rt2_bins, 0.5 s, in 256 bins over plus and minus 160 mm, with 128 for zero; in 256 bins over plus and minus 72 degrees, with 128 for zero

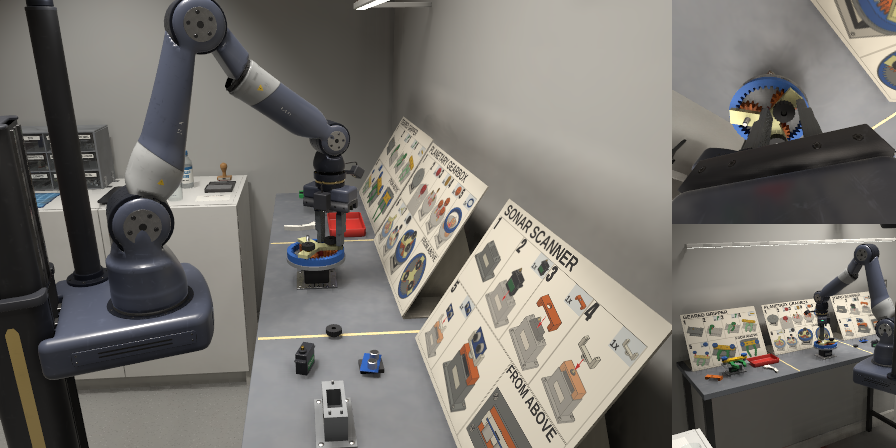R 449 22 102, -1 0 -100, 65 -76 0, 37. Base. Camera 71 -1026 529, 33 88 -33, 94 -35 -1

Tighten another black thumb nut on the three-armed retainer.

0 128 128 128 129 127 230 168 128 128 128
